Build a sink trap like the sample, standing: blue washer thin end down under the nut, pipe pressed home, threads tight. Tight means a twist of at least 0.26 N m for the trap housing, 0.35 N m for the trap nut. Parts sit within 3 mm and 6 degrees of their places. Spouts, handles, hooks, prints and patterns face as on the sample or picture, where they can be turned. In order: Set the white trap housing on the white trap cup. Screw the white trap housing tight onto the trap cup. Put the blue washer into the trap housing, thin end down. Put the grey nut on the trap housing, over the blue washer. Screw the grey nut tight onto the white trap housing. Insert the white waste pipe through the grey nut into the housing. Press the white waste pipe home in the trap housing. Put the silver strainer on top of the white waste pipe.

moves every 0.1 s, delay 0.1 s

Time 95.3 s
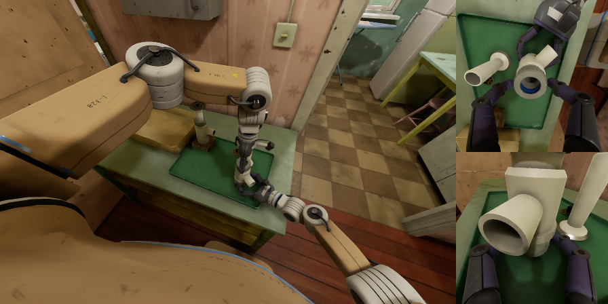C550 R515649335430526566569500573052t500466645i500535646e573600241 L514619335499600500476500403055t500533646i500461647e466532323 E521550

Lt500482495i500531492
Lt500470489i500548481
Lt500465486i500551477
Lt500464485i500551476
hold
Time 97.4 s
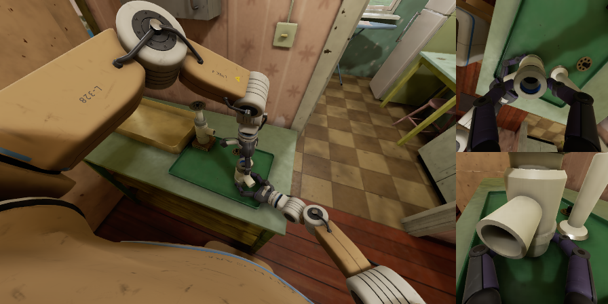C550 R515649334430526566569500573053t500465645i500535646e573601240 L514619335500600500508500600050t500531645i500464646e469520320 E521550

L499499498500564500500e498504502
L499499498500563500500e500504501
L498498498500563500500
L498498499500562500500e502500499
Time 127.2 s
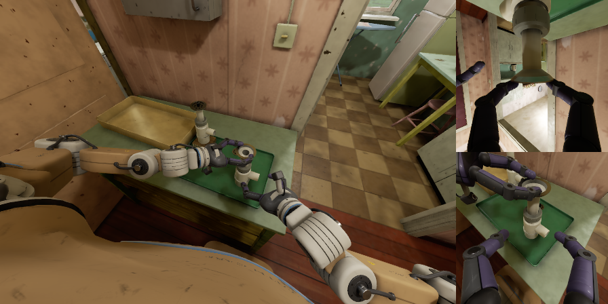C550 R523607310474556579595500532079t500452646i500547646e596594241 L514598335585531543454502589047t500532646i500469645e397574310 E521550

Li500514498
hold
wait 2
L499508499
L499500499
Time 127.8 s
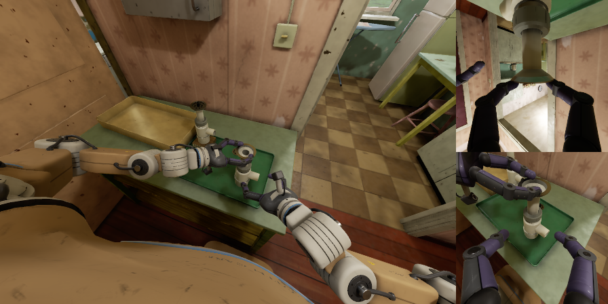C550 R523607310474556579595500532079t500452646i500547646e596594241 L514598335585532543454502589046t500532646i500469646e397574310 E521550

L500492500
L500485499t500493499i500510498
L500486497t500506502i500490502
L500492497
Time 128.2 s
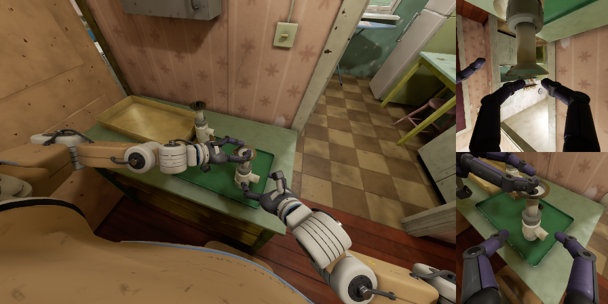C550 R523607310474556579595500532079t500452646i500547646e596593240 L513595335583534543454500589029t500526645i500480644e397570311 E521550

hold
Lt500502500
hold
L500498499498499499500
L498497501492496497500
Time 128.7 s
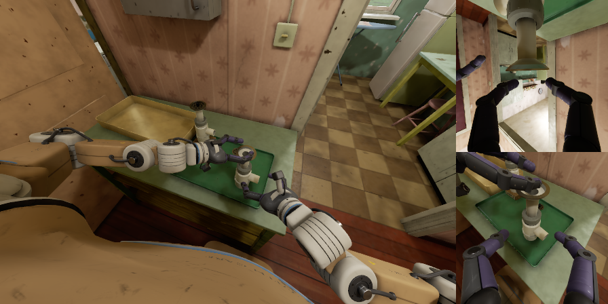C550 R523607310474556579595500532079t500452646i500547646e596593240 L513594335583535543454501589046t500532646i500469646e397570312 E521550

L494497505484491493500t500495500i500505500
L488501512473484487500
L482507518465478482500t500495500
L478514524460475479500t500495500i500505500
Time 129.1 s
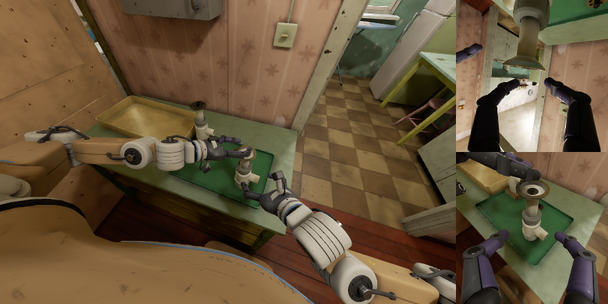C550 R523607310474556579595500532079t500452646i500547646e596593240 L510595338581536546443531576038t500527646i500473646e394568311 E521550

L476518526458473477500t500495500i500504500
L478521526459472475500i500504500
L482524524459471474500t500495499i500507499
L487527522460471473500t500499500i500501500e503510496
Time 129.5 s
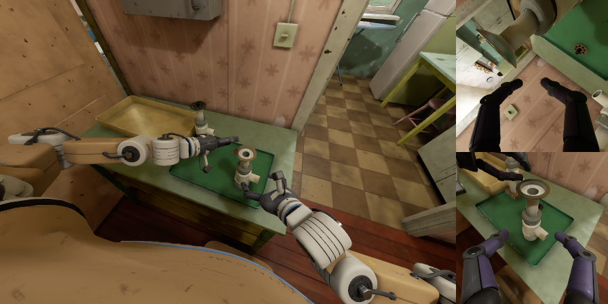C550 R523607310474556579595500532079t500452646i500547646e596594240 L501603350574540553443580519028t500522646i500477646e391569308 E521550

L492529520461470472500i500501500e508514497
L497532517464470473500e513521496
L501535515464469471500e518526494
L505536513466469471500
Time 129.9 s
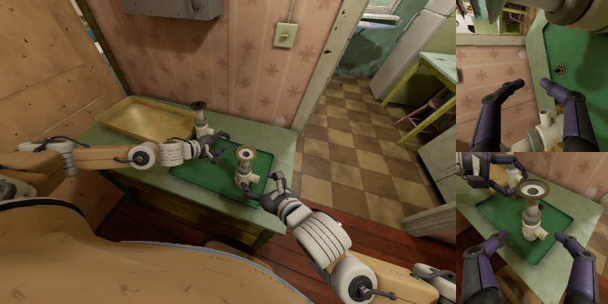C550 R523607310474556579595500532079t500452646i500547646e596593240 L497616358567544560483587454026t500521646i500479646e395577306 E521550

L507538512466468469500
L510539511468468469500
L512539512468467468500
L513535514471468468500
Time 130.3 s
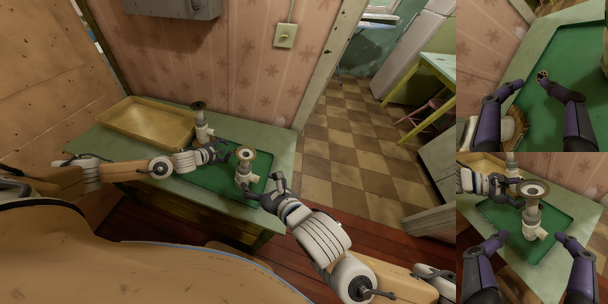C550 R523607310474556579595500532079t500452646i500547646e596594240 L500633364558547566543551425026t500521646i500479646e407590300 E521550

L513529515475471471500e537524488
L511520512481478478500e531516493
L509510509488485485500e522509497
L504503504495493493500e512504498
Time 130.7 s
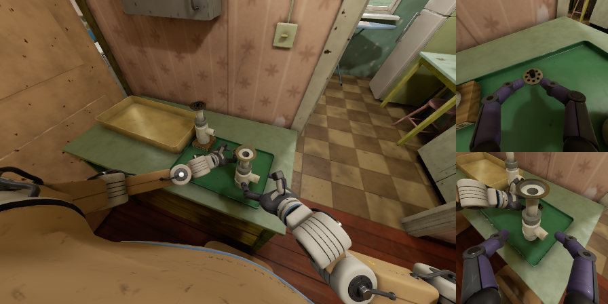C550 R523607310474556579595500532079t500452646i500547646e596593240 L505644370551550570579504439026t500521646i500479646e418598296 E521550

L501499501
hold
hold
L503501502
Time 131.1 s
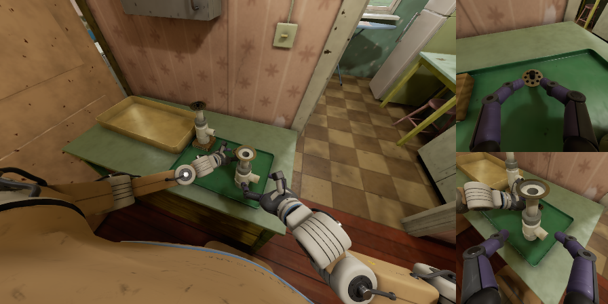C550 R523607310474556579595500532079t500452646i500547646e596594240 L505645371551550570581500442026t500521646i500479646e419598296 E521550

L505503506
L509506511
L511508514
L510508512
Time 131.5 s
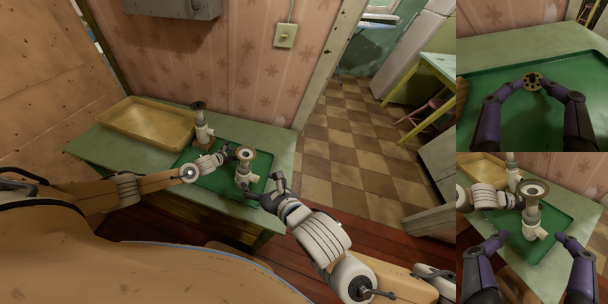C550 R523607310474556579595500532079t500452646i500547646e596594240 L509648375551550570581500441026t500521646i500479646e425598297 E521550

L507505509
L503502504
hold
hold
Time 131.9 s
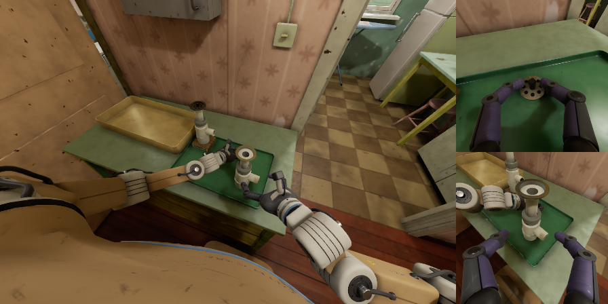C550 R523607310474556579595500532079t500452646i500547646e596593240 L510649378551550570581500441026t500521646i500479646e429598298 E521550

Lt500495500i500504500
hold
Lt500495500
Lt500495500i500504500
Lt500495500i500504500
